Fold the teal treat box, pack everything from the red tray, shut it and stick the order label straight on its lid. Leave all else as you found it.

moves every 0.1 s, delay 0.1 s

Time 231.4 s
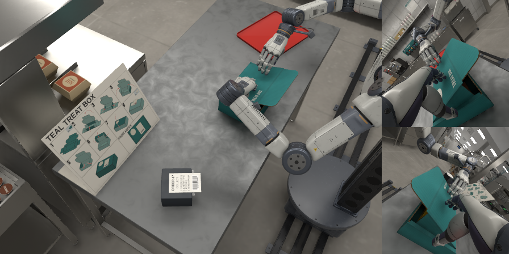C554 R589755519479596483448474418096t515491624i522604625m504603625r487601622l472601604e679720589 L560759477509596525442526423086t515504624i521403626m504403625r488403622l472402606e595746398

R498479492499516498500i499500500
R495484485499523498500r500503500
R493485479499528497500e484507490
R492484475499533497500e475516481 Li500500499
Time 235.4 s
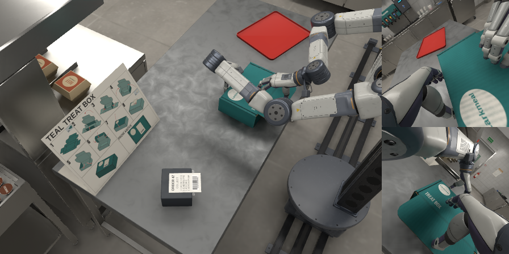C554 R588765483484599505407483533096t516490623i521606624m504606625r487607622l472604602e645728552 L548774510511599492447499415087t514504624i521402625m504402625r488402622l472402605e583733439

L500500500t501501501
hold
Li501500501
Lt501499500
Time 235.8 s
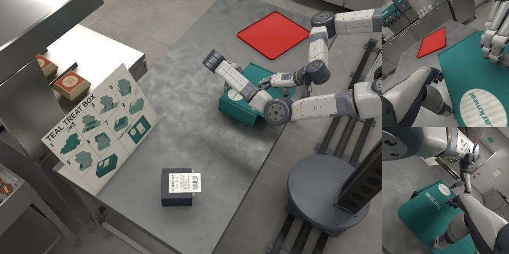C554 R588765483484599505407483533096t515491623i521606624m504606625r487607622l472604602e645728552 L548774510511599491447499415089t515506625i521402625m504402625r488402622l472402605e583733439

Lt501500500i500502501m500501500
Lt500494501i500505501m500502500
Lt500487502i500508501m500504500
Lt500486502i500508501m500504500
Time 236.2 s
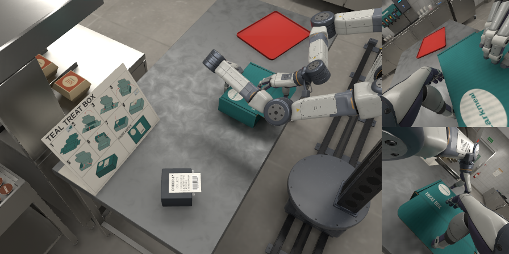C554 R588765483484599505407483533096t515491623i521606624m504606625r487607622l472604602e645728552 L548774511511599492447499415086t515504625i521403626m504403625r488402622l472402605e583733439

Li500505501
Lt501498500i500501500
Lt501504499i500498500m500499500
Lt500506499m500498500
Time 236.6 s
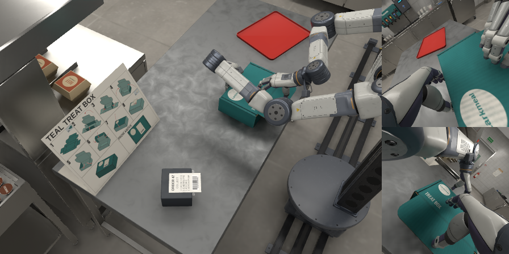C554 R588765483484599505407483533096t515491623i521606624m504606625r487607622l472604602e645728552 L548774511511599492447499415069t515491627i520409627m504406625r488402622l472402605e583733439

Lt500507499i501497500
R499501500501500501500 Lt500506499i501497499m500498500
R500503500502501504500 Lt501505499i501497499
R501505500503501508500 Lt501504499m500498500
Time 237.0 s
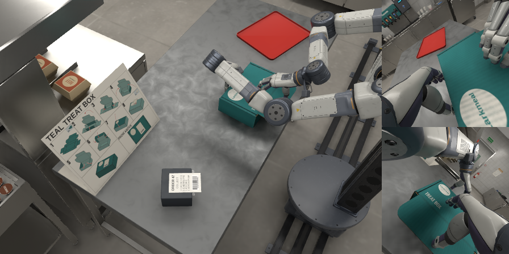C554 R588765483483598506407482533096t515491623i521606624m504606625r487607622l472604602e645728552 L548774510511599492447499415078t514498626i520407626m504404625r488402622l472402605e583733439

R501507501504500510500t500502500 Lt501504500i501497500
R501508501505500511500
R500507502505500511500e501501499
R498507503504500511500e500500499 Lt501498500i501500500
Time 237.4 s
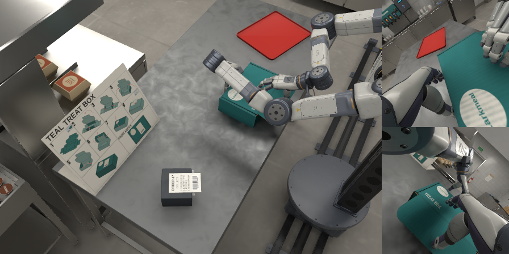C554 R588766484471595510410470532096t515490623i521606624m504606625r487607622l472604602e646729551 L548774510511599492447499415085t514503625i520404626m504403625r488402622l472402605e583733439

R497506504504500512500 Lt501493501i500503500m500502500
R496505505505500512500 Lt501487501i500506501m500504500
R494502506505500512500 Lt501487501i500506501
R492500507504500510500 Lt501495500i501503500m500501500
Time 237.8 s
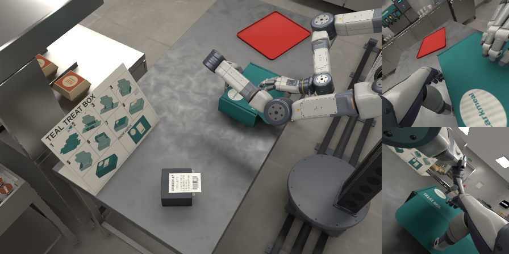C554 R587768485457589515416454530096t516488622i521606624m504606625r487607622l472604602e646729551 L548774511511599492447499415077t514497626i520406626m504404625r488402622l472402605e583733439

R491495508503501507500 Lt501503500i501500500m500499500
R490490508 Lt501506499i501498500m500498500
R491486507501500501500e497489505 Lt501507499i501497500
R492484506t498505501e497488506 Lt501506499m500498500
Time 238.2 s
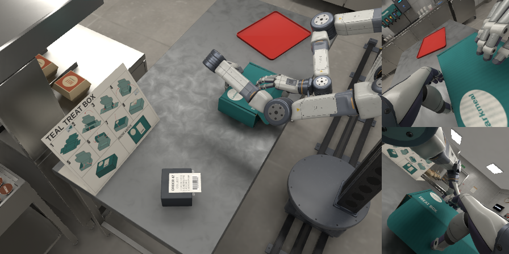C554 R584765487450584519421446529096t517488622i521606624m504606625r487607622l472604602e646729552 L548774511511599492448499415073t514494626i519407626m504405625r488402622l472402605e583733439

R493483505500500500500e497489505 Lt501506499i502497499
R493483505499500499500t498504501e497489505
R493483504499500497500 Lt501504500
R493484504499500496500 Li501498500
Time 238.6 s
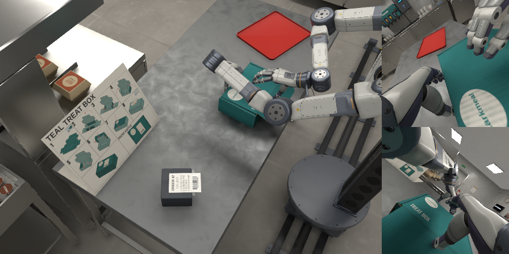C554 R581758489451585518420447529096t515491623i521606624m504606625r487607622l472604602e644724554 L548774511511599492447499415081t514500625i520405626m504403625r488402622l472402605e583733439

R492485505498500496500 Lt501502500m500499500
R493488505498500496500
R496493503499500497500
R498498501 Lt501499500
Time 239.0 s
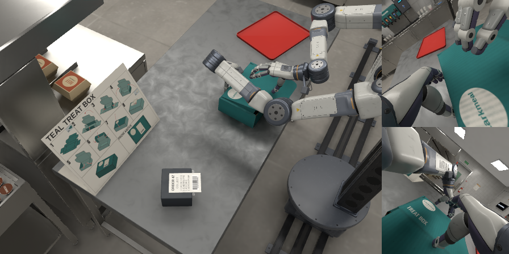C554 R578752491456588516417453530096t515492623i521606624m504606625r487607622l472604602e644720556 L548774510511599492447499415085t514503625i521404626m504403625r488402622l472402605e583733439

Rt500499500
Rt501497500
Rt501497499
Lt500501500
hold
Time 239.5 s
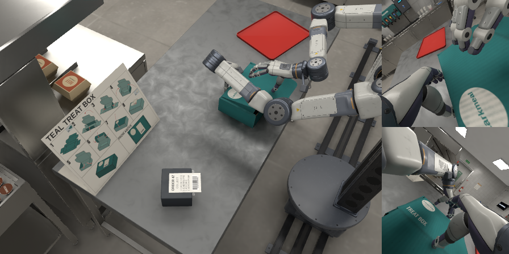C554 R577752491457589516416454530096t515490623i521606624m504606625r487607622l472604602e643720556 L548774510511599492447499415084t515502625i521403626m504402625r488402622l472402605e583733439

Rt501500500
Rt501502501
Rt501503501 Lt501499500
hold
R500500500
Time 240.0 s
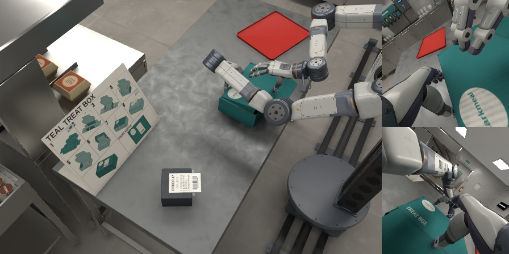C554 R577752491457589516416454530096t516491623i521606624m504606625r487607622l472604602e644720556 L548774510511599492447499415084t515502625i521403626m504402625r488402622l472402605e583733439

hold
Lt500501500
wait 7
Lt501499500
hold
hold
Lt500501500
hold
hold
hold
hold
Rt499500500 Lt501499500
hold
hold
hold
hold
Lt500501500
hold
hold
Li500499500
hold
hold
Lt501499500i500501500
Lt501498500
hold
Rt500499499
Lt500501500
hold
Rt500497500 Li500499500
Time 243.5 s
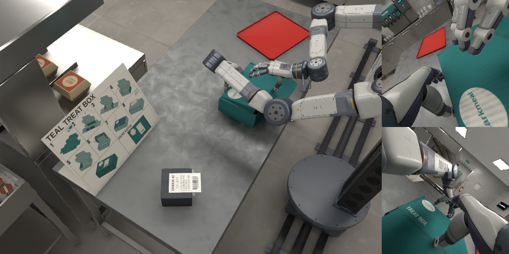C554 R577752491457589516416454530096t515492623i521606624m504606625r487607622l472604602e644720556 L548774510511599492447499415084t515502625i521404626m504402625r488402622l472402605e583733439

Rt500498501 Lt501501500
hold
Rt500498499
Rt500498499
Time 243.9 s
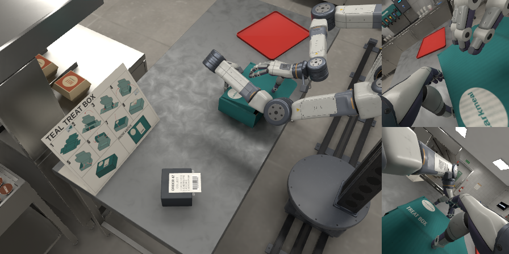C554 R577752491457589516416454530096t515490624i521606624m504606625r487607622l472604602e644720556 L548774510511599492447499415085t515503625i520403626m504402625r488402622l472402605e583733439

R501497499499500498500 Lt500501500
R502491497497500494500
R504484495496500490500
R506479493495500486500e493488496 Lt501499500i501501500
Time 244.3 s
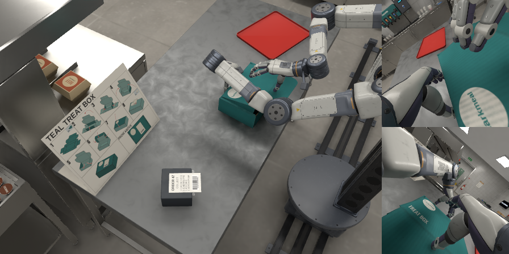C554 R578750490462592514414460532096t515488623i521606624m504606625r487607622l472604602e643719556 L548774511511599492447499415086t514504625i520403626m504402625r488402622l472402605e583733439

R511478489493500483500e492487495 Lt501497500m500501500
R516481486492499481500e490483492
R517487486494499483500e490478494 Lt500499500
R514491489496500487500e492478497 Lt500501500
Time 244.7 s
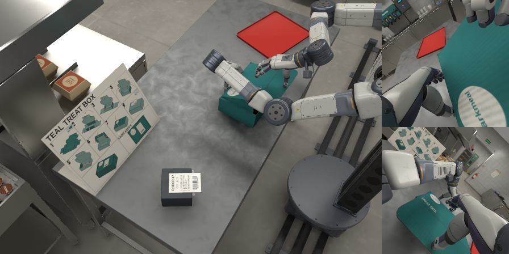C554 R585742485486599505407486533096t515488623i521606624m504607625r487607622l472604602e640714554 L548774511511599492447499415083t515501625i521403626m504403625r488402622l472402605e583733439

R510494492497500492500e495483499 Lm500499500
R505497496498500496500e498492500 Lt500501500
Lt500501500
Li500499500
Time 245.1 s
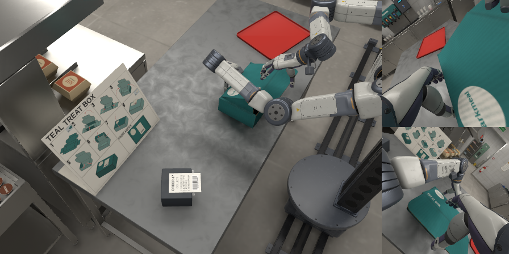C554 R588740483496600501406496534096t515488623i521606624m504607625r487607622l472604602e638707553 L548774511511599492447499415084t515502625i521403626m504402625r488402622l472402605e583733439

Lt501501500
hold
hold
hold
hold
Lt500501500
hold
hold
Lt501499500i500501500
Lt501497500
Li500501500m500501500
Lt500499500
Lt500501500
hold
Lm500499500
Li500499500
Lt501501500
hold
hold
hold
hold
Lt500501500
hold
hold
hold
Lt501499500
Li501501500
hold
hold
hold
hold
Lt500501500i500499500
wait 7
R499507500500500499500e499494500
R499513500499501497500e499490502
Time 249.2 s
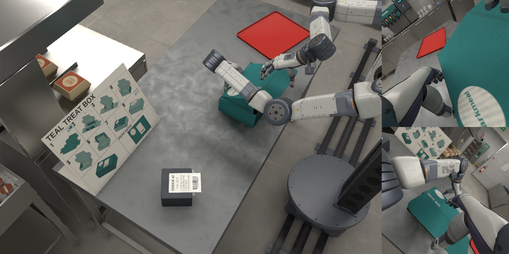C554 R588740483496600501406496534096t515488623i521606624m504607625r487607622l472604602e638707553 L548774510511599492447499415086t515504625i521403626m504402625r488402622l472402605e583733439

R498518500499501496500e499489503
R498519500498500496500e499491501
R496515502498500497500e500496501
R495510504
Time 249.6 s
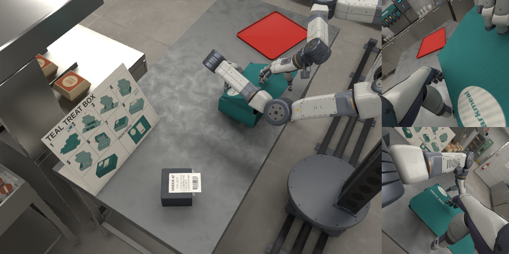C554 R588747482501600500406501534096t515488623i521606624m504607625r487607622l472604602e637703553 L548774510511599492447499415086t514504625i521403626m504402625r488402622l472402605e583733439

R497507503501500502500
R499505501502500505500
R500505500503500507500
R500506501503500507500t499501501e501509498
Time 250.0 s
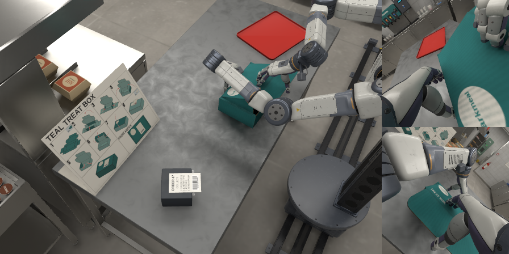C554 R586750483499600500406499534096t516487622i521606624m504607625r487607622l472604602e638704554 L548774510511599492447499415086t514504625i521403626m504402625r488402622l472402605e583733439

R499506501503500507500t499502501
R499506501503500507500 Lt501500500
R499506502503500508500t498506502
R499505502503500508500t498508502e503511501
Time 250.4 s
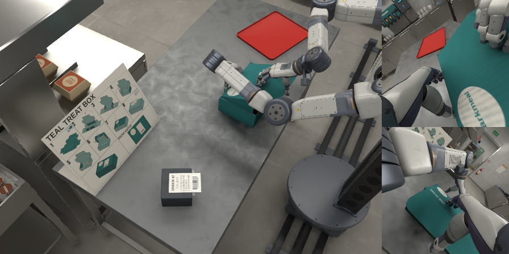C554 R586752484489599504407488534096t516483621i521606624m504607625r487607622l472604602e638706554 L548774510511599492447499415086t514504625i520403626m504402625r488402622l472402605e583733439

R498505503503500507500t498509502e503513499
R498504503502500506500t498509502e503512499
R498503502501500504500t498509502e502507500
Re501503501
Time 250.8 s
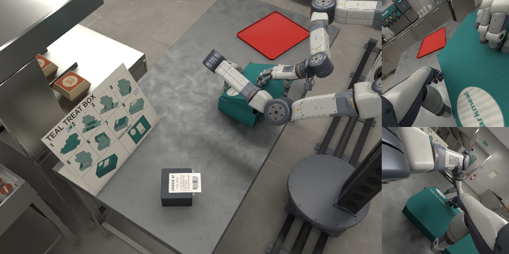C554 R586754484479598508408478533096t516487622i521606624m504607625r487607622l472604602e639711553 L548774511511599492447499415086t513503625i520402626m504402625r488402622l472402605e583733439

Rt497507502
Rt497506501
Rt497505501
Rt497505500
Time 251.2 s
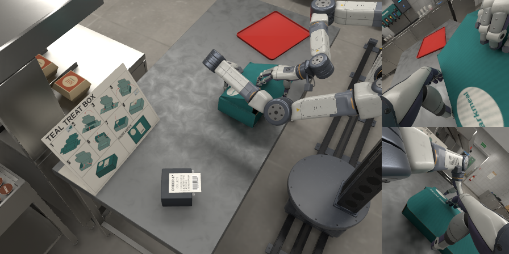C554 R586754484478597508409477533096t515488623i521606624m504607625r487607622l472604602e639711553 L548774511511599492448499415086t513503625i519402626m504402625r488402622l472402605e583733439

hold
Rt498503500
Rt498503501
Rt498503501
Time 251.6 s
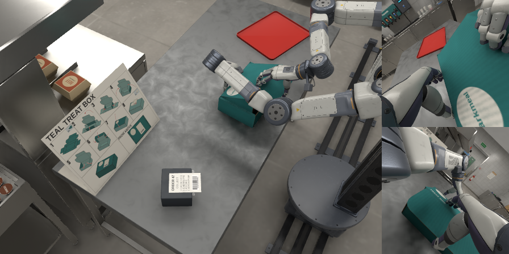C554 R586754484478597508409477533096t515490622i521606624m504607625r487607622l472604602e639711553 L548774511511599492448499415086t513503625i519402626m504402625r488402622l472402605e583733439

hold
hold
hold
Rt498504501
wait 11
Rt499504500
hold
hold
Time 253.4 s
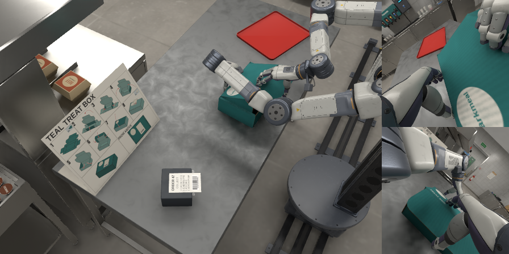C554 R586754484478597508409477533096t515489623i521606624m504607625r487607622l472604602e639711553 L548774511511599492448499415086t513503625i519402626m504402625r488402622l472402605e583733439

hold
Rt498502501
hold
hold
hold
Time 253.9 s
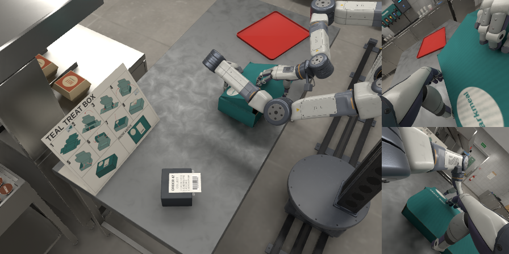C554 R586754484478597508409477533096t516488622i521606624m504607625r487607622l472604602e639711553 L548774511511599492448499415086t513503625i519402626m504402625r488402622l472402605e583733439

Rt498505501
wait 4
R498502503502500504500e502505500
R497504504503500507500t497503500e504511501
R496506506504500509500e505514501
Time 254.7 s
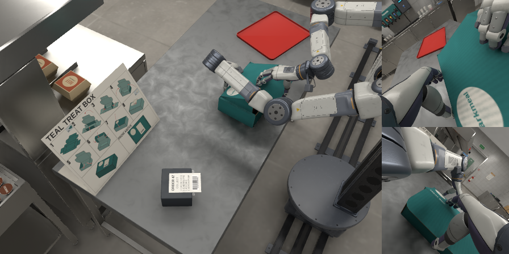C554 R586754484475596509409473533096t516489622i521606624m504607625r487607622l472604602e639712553 L548774511511599492448499415086t513503625i519402626m504402625r488402622l472402605e583733439

R493506507504500509500e505511502
R490506509504500509500e503504503
R488505511503500507500
R487505512
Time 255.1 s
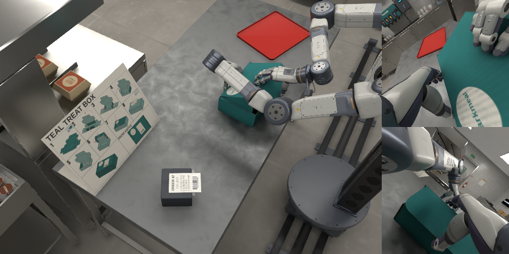C554 R583756487463592514413461531096t516490622i521606624m504607625r487607622l472604602e641716553 L548774511511599492448499415086t513503624i519402625m504402625r488402622l472402605e583733439

R486504512
R485505512499500499500i500499500
R485505511499500497500t496503501
R487506510498500496500
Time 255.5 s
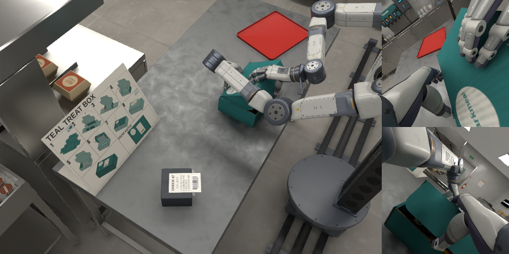C554 R577758491463592513414461532096t515490622i521606624m504607625r487607622l472604602e642716555 L548774511511599492448499415086t513503624i519402625m504402625r488402622l472402605e583733439

R488506509498500495500
R493504507
R497502504
Rt498504501i501500500
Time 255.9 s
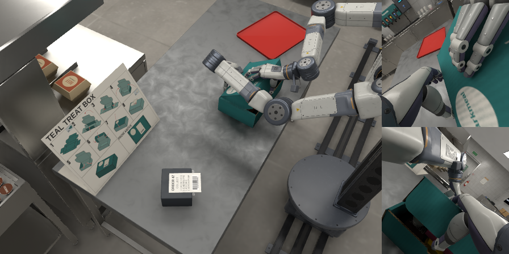C554 R573759493467594512412465533096t514489622i521605624m504607625r487607622l472604602e642716557 L548774511511599492448499415086t513503625i519402625m504402625r488402622l472402605e583733439

Rt498504501
hold
hold
Rt499503500
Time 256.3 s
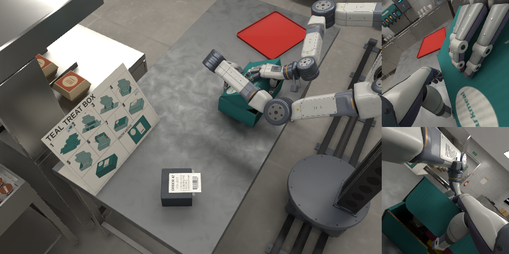C554 R573759493467594512412465533096t514489623i521605624m504607625r487607622l472604602e642716557 L548774511511599492448499415086t513503625i519402625m504402625r488402622l472402605e583733439

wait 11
Rt499502500i500501499
hold
hold
hold
hold
hold
Ri500502499
hold
Ri500503498
hold
hold
Ri500504498
Rt498501501
Ri500504498
R498502502499499499500i500504498
R495503504499499498500
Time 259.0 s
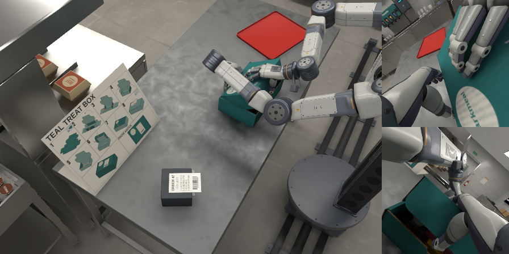C554 R573760493468594512412465533096t515489622i521607624m504607625r487607622l472604602e643716557 L548774511511599492448499415086t513503625i519402625m504402625r488402622l472402605e583733439

R498502503t498503500e500496502
R504498498501499501500
R510495494502499504500
R515492490502500506500i501504497
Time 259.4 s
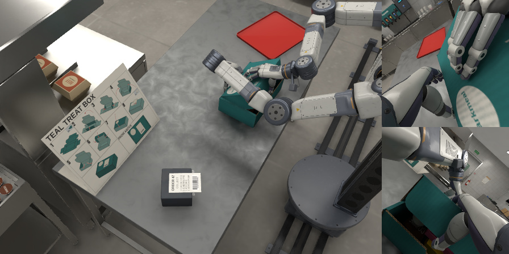C554 R573760494468594511411466532096t515491622i521607624m504607625r487607622l472604602e643715557 L548774511511599492448499415086t514504625i520402625m504402625r488402622l472402605e583733439

R518491488502500506500
R519491487502500505500
R519490487502500504500t500501500e495498492
R520489486502500503500i500504498e494497491
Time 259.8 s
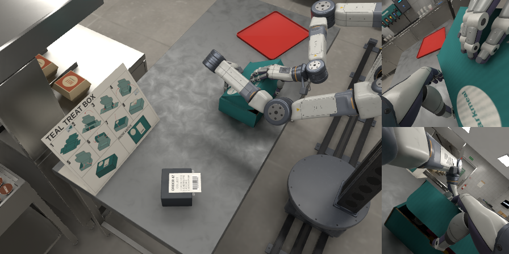C554 R580756489461591514415458531096t514492622i521608623m504607625r487607622l472604602e642717556 L548774511511599492447499415086t515504625i520402626m504402625r488402622l472402605e583733439

R515485488501500502500t501499501i500503498e497503493
R509482493501500501500t501496501i500502499e500507496
R503481498i500501500e500503499
R500483500i500499500
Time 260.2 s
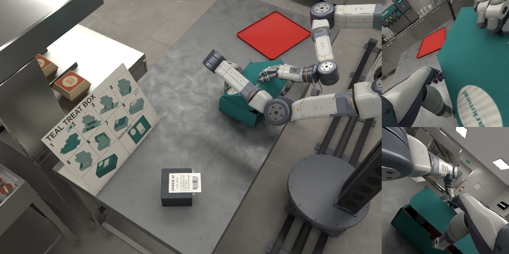C554 R586750485457589515416455530096t515490623i521607624m504607625r487607622l472604602e641717553 L548774510511599492447499415086t515504625i520402626m504402625r488402622l472402605e583733439

R498488501t500499500
R499495500
hold
hold
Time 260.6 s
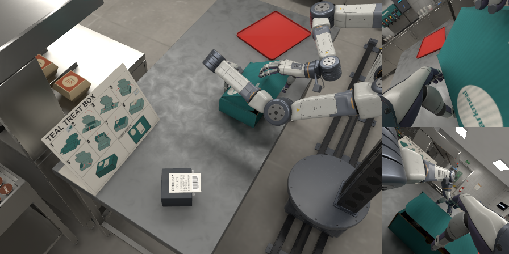C554 R586745485458589516416455530096t515488623i521606624m504607625r487607622l472604602e640716553 L548774510511599492447499415086t515504625i520402626m504402625r488402622l472402605e583733439

R499497501498499495500
R498495501495499490500
R495495503494499486500
R492498505494499484500
